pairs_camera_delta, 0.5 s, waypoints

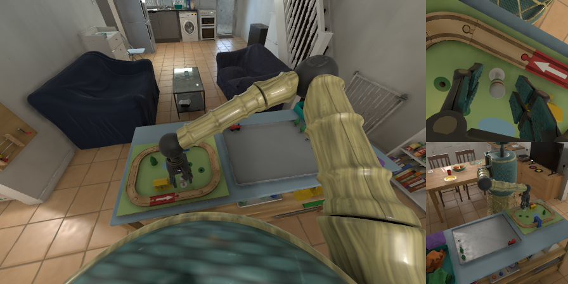R -142 169 648, -1 68 73, -95 23 -23, 56. Base. Camera 661, 0 -68 -74

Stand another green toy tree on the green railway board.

position x=+18 y=-36 z=-24 rotation rx=+0.2 ry=-1.5 rz=-1.6 | base forward=+0 left=+0 turn_left=+0.0
